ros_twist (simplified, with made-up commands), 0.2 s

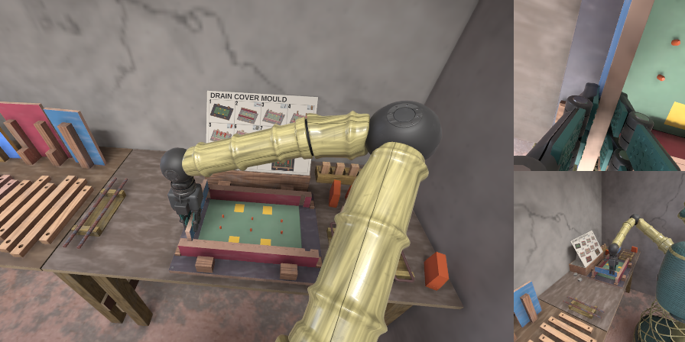R 568 -10 870, -1 1 -100, -7 -100 0, 13. Base. Camera 117 -200 1492, 75 -1 -67, 1 -100 3

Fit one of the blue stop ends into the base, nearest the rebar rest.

twist: {linear: {x: 0.001, y: -0.003, z: -0.085}, angular: {x: 0.00, y: 0.00, z: 0.00}}
gripper: {position: 0.008}
cmd_vel: {linear: {x: 0.000, y: 0.000}, angular: {z: 0.00}}
